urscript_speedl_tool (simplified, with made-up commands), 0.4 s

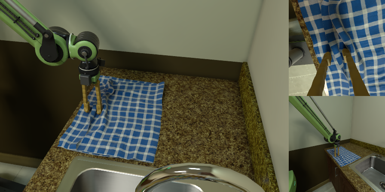R -189 621 766, -3 100 0, 98 3 -20, 31. Camera 1555, 0 59 81, 100 0 0

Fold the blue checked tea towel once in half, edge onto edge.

speedl(in_tool([-0.001, -0.013, 0.009, 0.00, 0.00, 0.00]), a=5)
rq_move(174)
